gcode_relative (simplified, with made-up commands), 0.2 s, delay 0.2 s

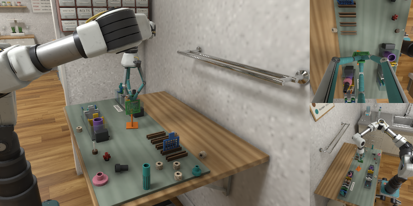R 528 -55 962, 0 0 -100, -87 50 0, 2, tips 0 -6 199, 5 2 199, -10 5 200. Base. Camera 185 -972 1332, 41 83 -38, 90 -44 0

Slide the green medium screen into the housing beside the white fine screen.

G91 G1 X-29.6 Y38.6 Z9.7 A0.0 B0.0 C0.0 S0.0
